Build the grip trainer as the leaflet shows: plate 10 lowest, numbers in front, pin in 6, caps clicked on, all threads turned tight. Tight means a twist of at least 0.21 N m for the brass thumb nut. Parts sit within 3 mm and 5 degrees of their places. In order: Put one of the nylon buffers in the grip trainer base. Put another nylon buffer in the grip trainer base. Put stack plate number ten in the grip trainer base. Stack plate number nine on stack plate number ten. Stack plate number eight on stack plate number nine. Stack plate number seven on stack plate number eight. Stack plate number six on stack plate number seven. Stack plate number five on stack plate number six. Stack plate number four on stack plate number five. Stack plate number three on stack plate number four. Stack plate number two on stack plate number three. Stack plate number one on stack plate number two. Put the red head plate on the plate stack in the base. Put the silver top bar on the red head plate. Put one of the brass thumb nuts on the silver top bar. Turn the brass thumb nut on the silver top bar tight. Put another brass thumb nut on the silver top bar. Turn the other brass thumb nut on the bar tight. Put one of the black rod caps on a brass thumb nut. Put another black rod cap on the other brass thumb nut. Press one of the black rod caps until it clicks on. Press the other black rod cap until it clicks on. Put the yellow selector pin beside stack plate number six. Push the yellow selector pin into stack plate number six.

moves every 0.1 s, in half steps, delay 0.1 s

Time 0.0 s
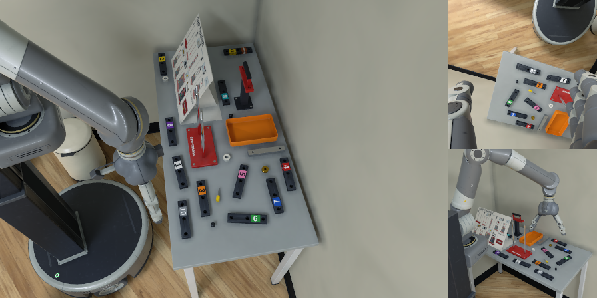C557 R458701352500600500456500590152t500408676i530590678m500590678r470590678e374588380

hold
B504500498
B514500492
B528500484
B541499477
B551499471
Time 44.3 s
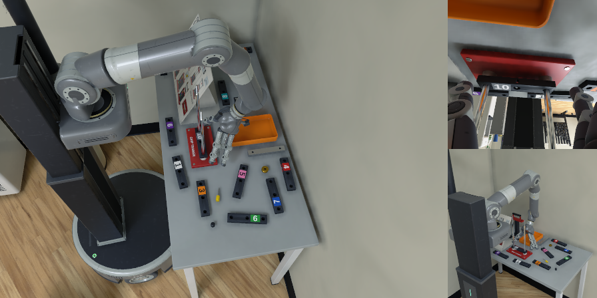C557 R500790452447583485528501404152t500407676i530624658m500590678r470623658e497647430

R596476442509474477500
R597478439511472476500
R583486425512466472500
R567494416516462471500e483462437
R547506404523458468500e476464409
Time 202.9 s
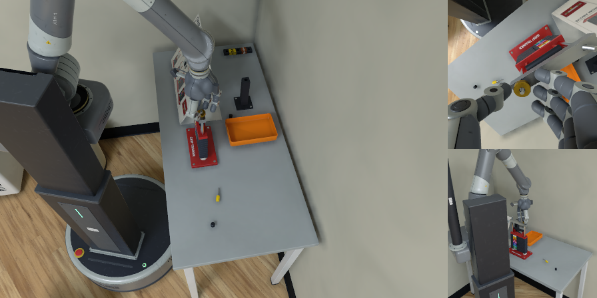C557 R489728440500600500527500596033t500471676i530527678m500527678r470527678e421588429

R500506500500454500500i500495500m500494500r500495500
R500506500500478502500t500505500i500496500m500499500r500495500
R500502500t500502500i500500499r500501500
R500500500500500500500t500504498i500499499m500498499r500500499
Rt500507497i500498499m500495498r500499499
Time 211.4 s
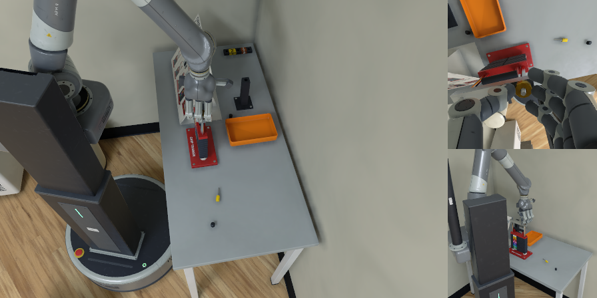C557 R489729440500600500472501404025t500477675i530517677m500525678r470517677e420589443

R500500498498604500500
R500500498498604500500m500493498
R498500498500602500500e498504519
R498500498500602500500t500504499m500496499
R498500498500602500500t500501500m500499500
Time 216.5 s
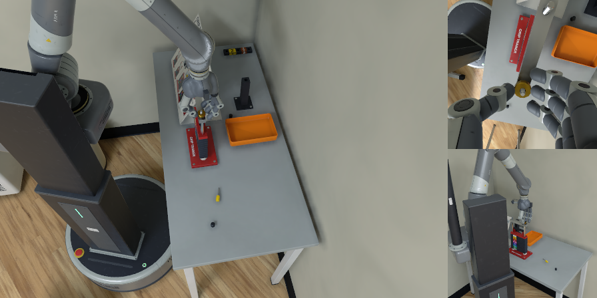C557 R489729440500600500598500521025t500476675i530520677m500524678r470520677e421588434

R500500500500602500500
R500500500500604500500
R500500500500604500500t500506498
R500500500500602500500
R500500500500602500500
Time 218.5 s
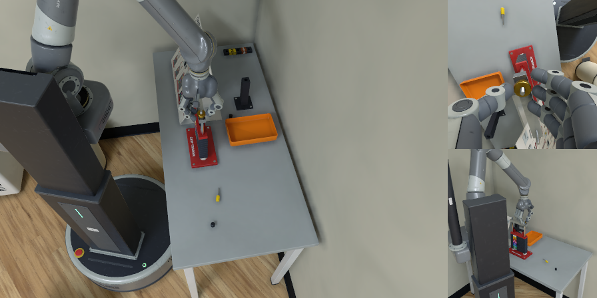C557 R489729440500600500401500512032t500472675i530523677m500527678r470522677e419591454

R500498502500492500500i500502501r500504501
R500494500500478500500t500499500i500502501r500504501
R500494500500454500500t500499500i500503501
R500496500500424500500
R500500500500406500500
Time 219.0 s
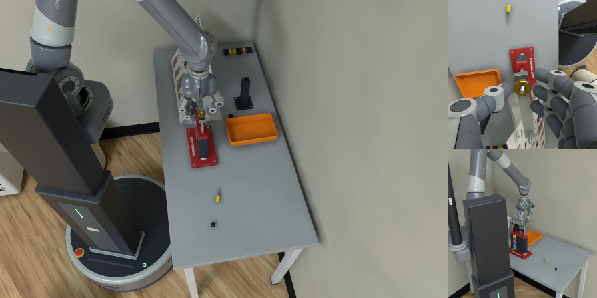C557 R489728440500600500401500485034t500471676i530527678m500528678r470527678e418590450

R500500500500400500500t500499500r500501500
R500500500500398500500
R500500500500398500500
R500500500500398500500
R500498500500398500500
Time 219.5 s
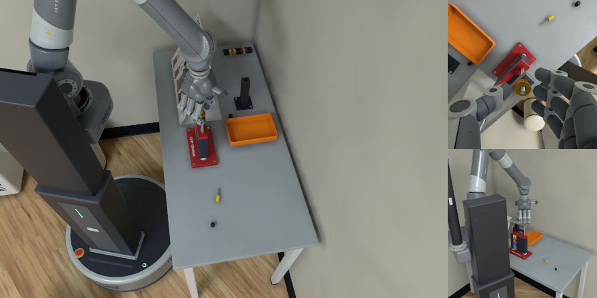C557 R489728440500600500457500410035t500470676i530528678m500528678r470528678e419589444

R500500500500398500500
R500500500500400500500e503496475
R500500500500400500500
R500498498500398500500
R498500500500398502500
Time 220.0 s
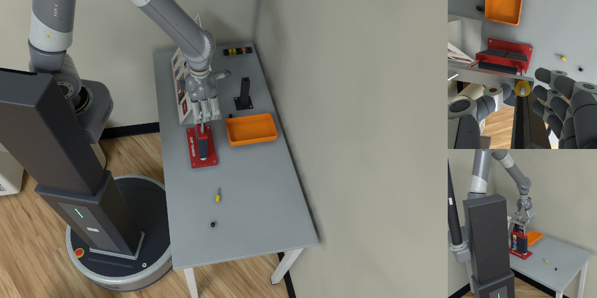C557 R489728440500600500551499414035t500470676i530528678m500528678r470528678e420588438

R498500500500400502500
R500500500500400500500
R500500500502398500500
R500500500500398500500
R500500498500398500500
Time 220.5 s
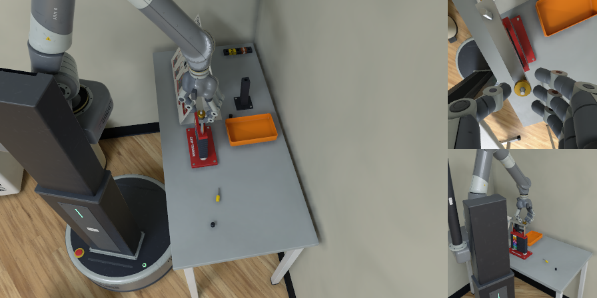C557 R489728440500600500600500495035t500470676i530528678m500528678r470528678e420588435

R500500500500398502500
R500500500500398500500
R500500500500400500500
R500500500500400500500
R500500500500398500500
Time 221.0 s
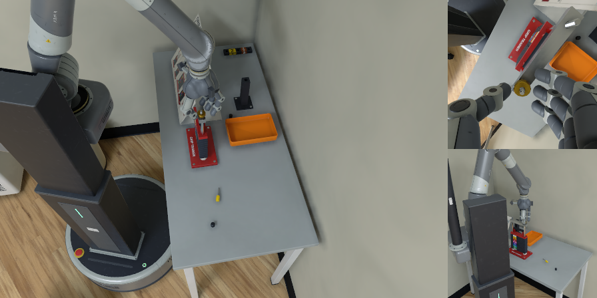C557 R489728440500600500560500580035t500470676i530528678m500528678r470528678e421588431

R500500500500398500500
R500498500500398500500e504500479
R500498500500398500500
R502500498500400500500
R500502500500400500500
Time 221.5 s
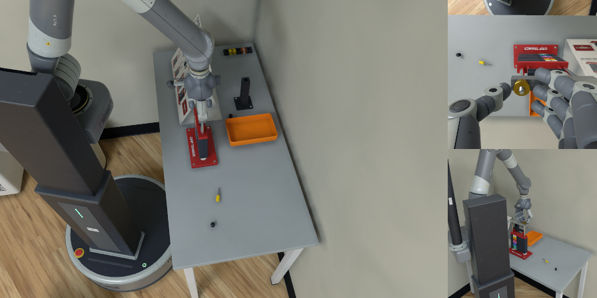C557 R489728440500600500466500594035t500470676i530528678m500528678r470528678e421588427

R500500500500398500500
R500500500500398500500
R500502500500412500500t500505500i500495500m500495500r500496500
R500504500500438500500
R500506500500464500500m500495500r500496500
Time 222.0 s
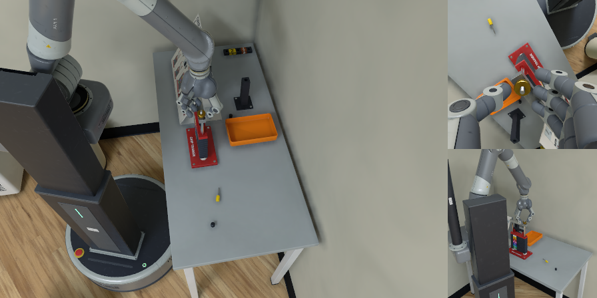C557 R489728440500600500405500532031t500471676i530526678m500526678r470526678e422588424

R498504500500486500500t500504500i500496500m500496500r500496500
R500500500t500501500i500499500m500499500r500500499
Rt500504499m500498499r500499500
R500500500t500507497i500498499m500496498r500499499
R500500500500520500500t500506498
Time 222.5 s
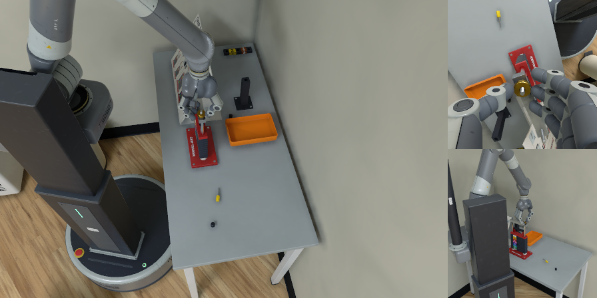C557 R489729440500600500402500522026t500475675i530522678m500524678r470523677e422588423

R500500500500560500500t500507498i500497499m500494498r500497499
R498500500500592500500m500494499
R498500500500602500500r500498500
R498500500500602500500
R498500500500602500500
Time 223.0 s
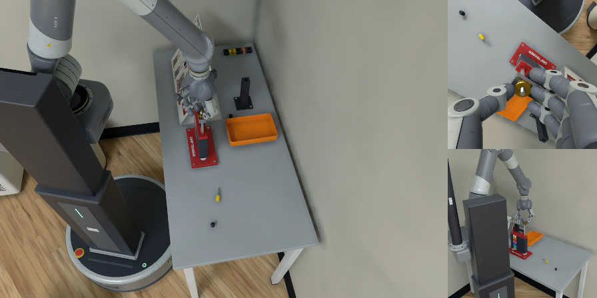C557 R489729440500600500448500585024t500476675i530519677m500524678r470520677e422588427

R498500500500602500500i500499500m500494498
R500500502500602500500
R500500502500602500500t500504499m500495499
R498500500500602500500t500501500m500498500
R498502500500596502500t500499500i500502500m500501500r500501500
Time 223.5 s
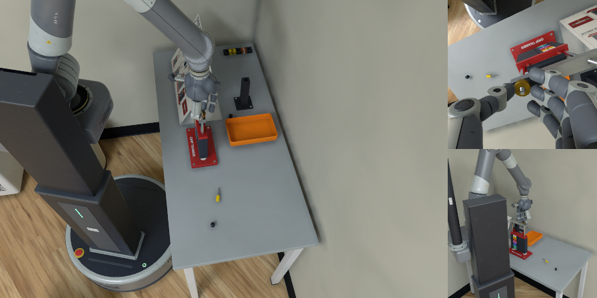C557 R489729440500600500542500591024t500476675i530518677m500524678r470520677e421588431

R500502502500562500500t500497500i500503500m500503500r500503500e502502500
R502502500500522500500t500498500i500503500
Rr500502500
hold
R500500500500500500500
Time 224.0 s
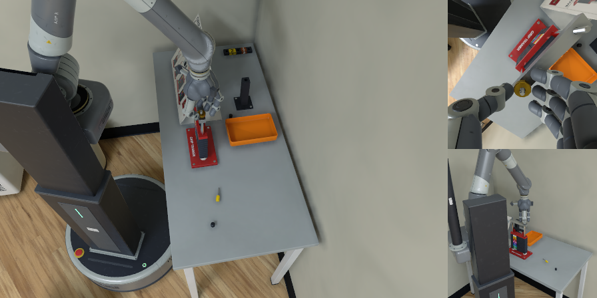C557 R489729440500600500565500576029t500474675i530521677m500526678r470522677e421588431

R507502493
R516504487
R514504489
Ri500502501r500501501
Rt500499500i500503501m500499500r500502501
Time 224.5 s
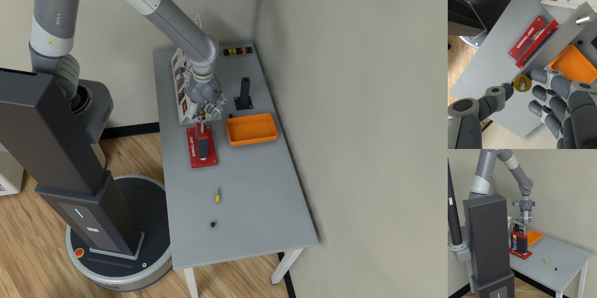C557 R491730438500600500565500576029t500474675i530522677m500526678r470523677e424589431

Rt500502500i500499501m500496499r500499501
Rt500504501i500496501m500494500r500496501
hold
Rt500504500i500495500m500495500r500495500
Rt500501500i500494500m500494500r500494500
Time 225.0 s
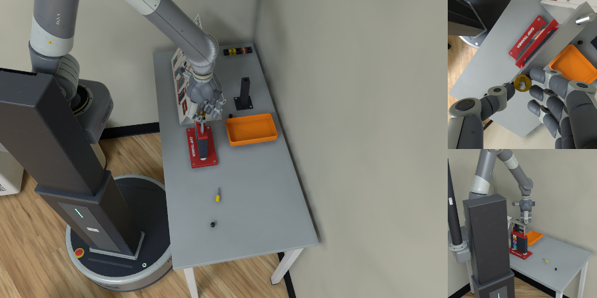C557 R491730438500600500565500576021t500477676i530519678m500521679r470520678e424589431

Ri500494500m500499500r500494500
Ri500494500r500495500
Ri500499499m500500499r500494499
Ri500500499r500494499
Rr500495500
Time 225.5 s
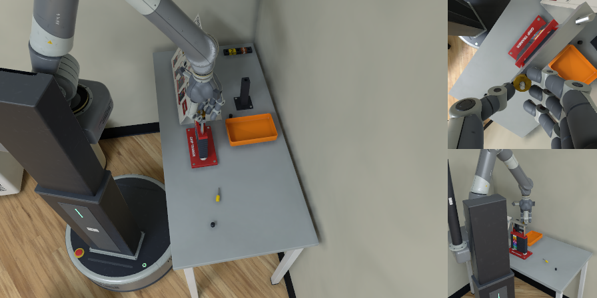C557 R491730438500600500565500576022t500476676i530516678m500521678r470511678e424589431

Rr500496501
Rt500506498i500496499m500497499r500499499
Rt500517494i500490497m500490497r500494497
Rt500527488i500485494m500485495r500489494
R500500500500502500500t500528486i500484493m500484494r500489494
R500500500500514500500t500522490i500486494m500485495r500494497
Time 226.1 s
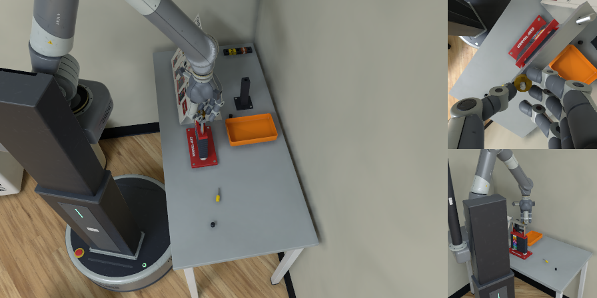C557 R491730438500600500566500575017t500480675i530515678m500520678r470501674e424589431

R498500500500528500500t500524489i500484494m500484494r500498499
R498498500500536500500t500526487i500483493m500482493r500498499
R498498500500538500500t500527487i500482493m500481493
R498498500500538498500r500498499
R498498500500538498500
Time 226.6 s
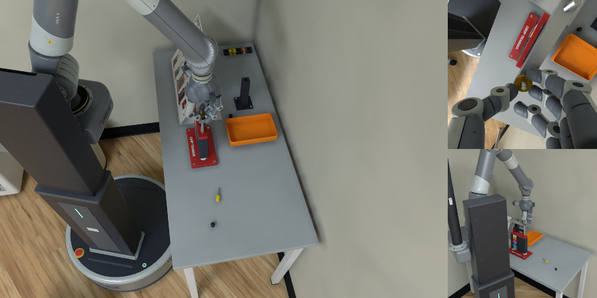C557 R490730437500600500584500554015t500481675i530514678m500520678r470496671e423589432

R498498500500538500500
R498498500500538500500
R498500500500538500500
R498498500500538500500
R498498502500540500500
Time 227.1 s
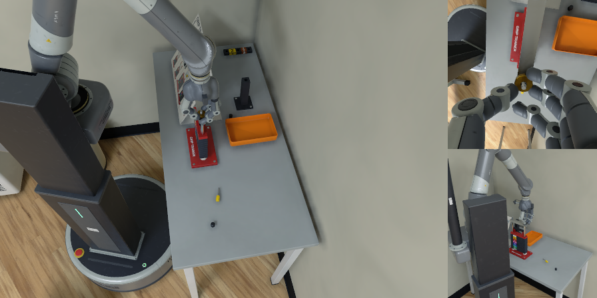C557 R489730437500600500597500522015t500482675i530514678m500520678r470496671e422588433

R498500502500540500500
R498500502500540500500
R498500502500538500500
R500500502500526500500
hold
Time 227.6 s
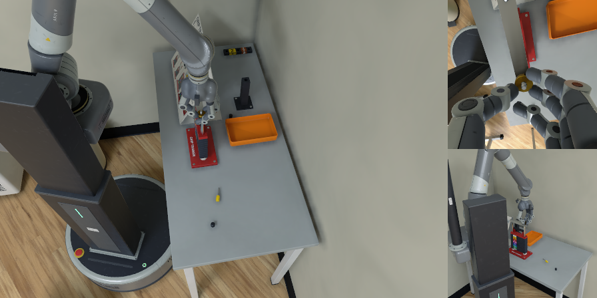C557 R488730437500600500599500489015t500482674i530514678m500521678r470496671e421588435

Rt500525488m500479492
hold
hold
R502500500500516500500
R500500500500528500500
R500500500500532498500
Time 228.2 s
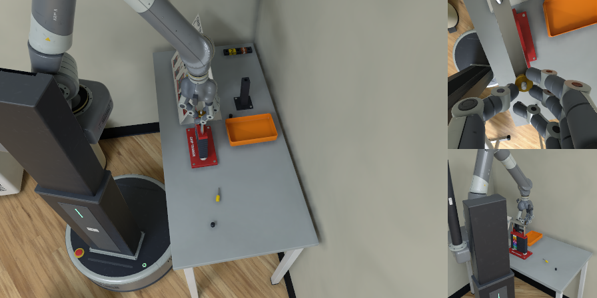C557 R488730437499600500598501482015t500482674i530514678m500521678r470496671e421588435

R500500500500534498500
R500500500500534500500
R500500500500532500500
R502502500500522498500
Rt500524489m500476490
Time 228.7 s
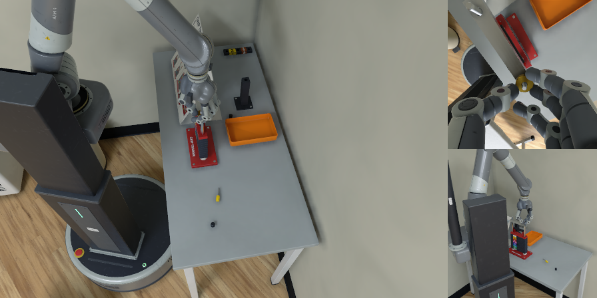C557 R487729438499600500590501457016t500483674i530513678m500523679r470496671e420588436

R503502495
hold
Rt500518492i500487494m500480492
Rt500507498i500495498m500492498
Rt500499500i500501500m500501500r500501500
Rt500498500i500502500m500502500r500502500
Rt500497500i500504500m500503500r500504501
Rt500497500i500505500m500504500r500505501
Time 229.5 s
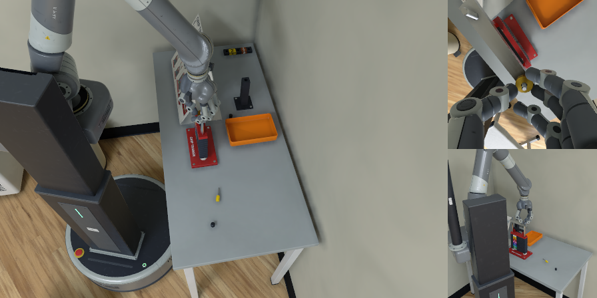C557 R487729438500600500590500456022t500480674i530514678m500525679r470497671e420588436

Rt500490501i500515500m500508499r500521504
Rt500488501i500515499m500503499r500522505
Rt500488501i500510499m500499499r500522505
Rt500496501i500503500r500513503
R500500502t500502501r500508502
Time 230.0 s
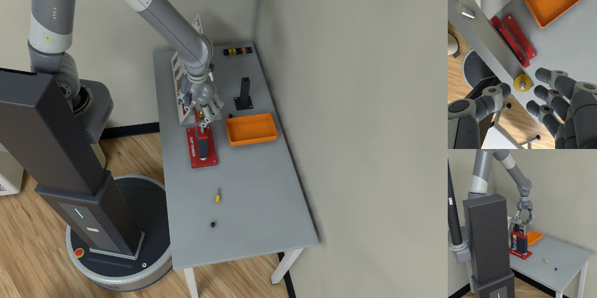C557 R488730437500600500589500455038t500467675i530529678m500528678r470523677e420588436

R504496509i500498501
R508492519t500503500i500499500
R507492515i500499500
Rr500501500
hold
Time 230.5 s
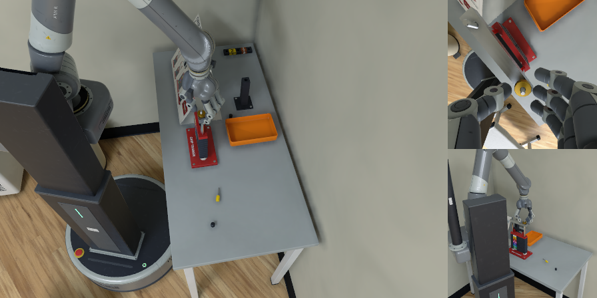C557 R489728440500600500589500455034t500471676i530527678m500527678r470526678e420588437

R500500500
R500500502500498500500
R500500500500486500500
R500498500500470500500
R500498500500444500500
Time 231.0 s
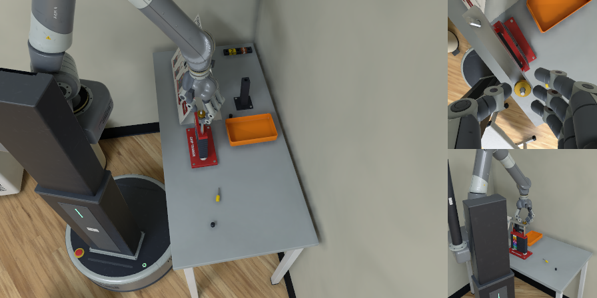C557 R489728440500600500594500465034t500471676i530527678m500527678r470527678e420588437

R500498500500420500500
R500498500500412500500
R500500500500410500500
R500500500500410500500
R500500500500414500500i500499500r500499500
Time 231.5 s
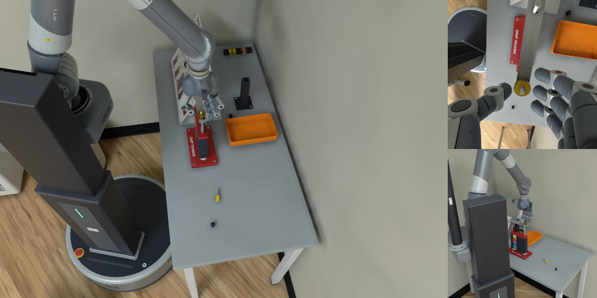C557 R489728440500600500589500546034t500471676i530527678m500527678r470527678e420588434

R500502500500432500500t500501500m500499500
R500506500500454500500
R500506500500476500500
R500502500m500499500
hold
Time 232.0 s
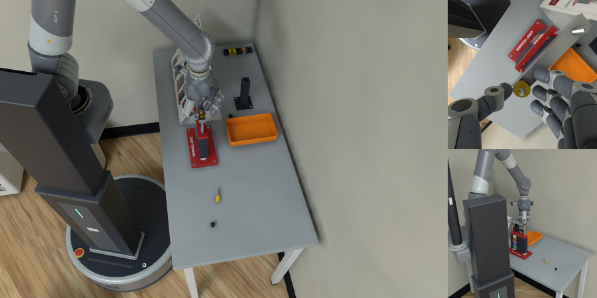C557 R489729440500600500565500576032t500471676i530526678m500526678r470526678e421588432

hold
R509502492
R517506484t500504500i500495500m500496500r500496500
Rt500505500m500495500r500495500
R504500497t500505500i500495500m500495500r500495500
Rt500505500i500495500m500495500r500495500
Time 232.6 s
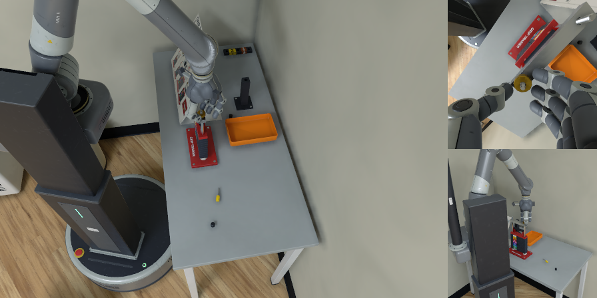C557 R491730438500600500566500576025t500475676i530523678m500523678r470523678e423589432

Rt500505500i500495500m500495500r500495500
Rt500500499i500495500m500499500r500495500
Rt500499500i500495500r500495500
Ri500495500r500495500
Ri500498500r500495500
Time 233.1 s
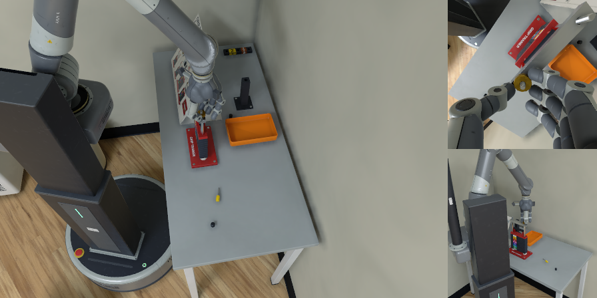C557 R491729438500600500566500575022t500476676i530517679m500521679r470516678e423589432

Rr500495500
Rr500495500
Rr500495500
Rt500512496i500493497m500493498r500495498
Rt500523491i500487495m500487496r500491495
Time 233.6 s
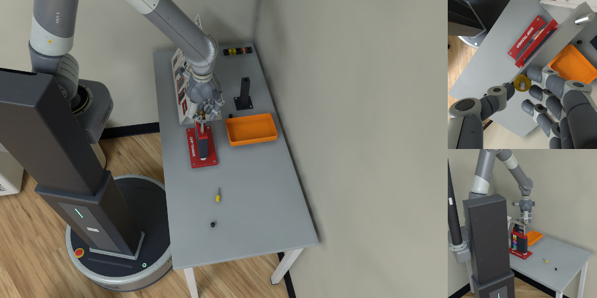C557 R491729438500600500566500575022t500476676i530516679m500521679r470509678e423589432

R500500500500502500500t500531485i500482492m500482493r500487493
R498500500500516500500t500524489i500485494m500485494r500492496
R498500500500530500500t500522490i500484494
R498500500500536500500t500524489i500482493m500482494r500499500
R498500500500536500500t500527487i500481493m500481493r500497499
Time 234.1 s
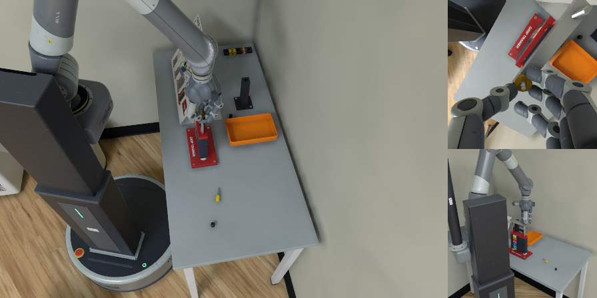C557 R491730437500600500576500565016t500480675i530514678m500520678r470498672e423589433

R496500501500538500500
R496500501500540500500r500498499
R498500500500540500500m500480492e500500498
R500502500500540500500
R500504500500540500500t500523489m500476490
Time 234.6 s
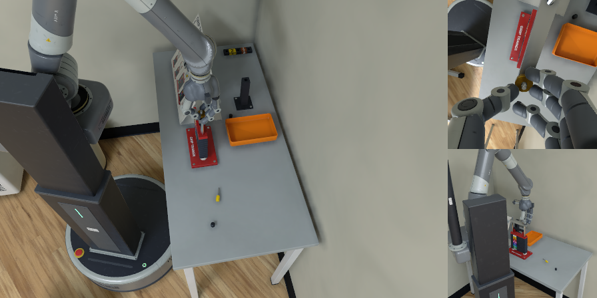C557 R489729437500600500594500535015t500484673i530512679m500522679r470495671e422588433

R502504498500540500500t500517493i500486493m500476490r500502501
R499508496500540500500t500517493m500480493r500501501
R499508496500540498500t500518492m500480493
R497510496500540498500t500519491i500490495r500499500
R499510496500538498500
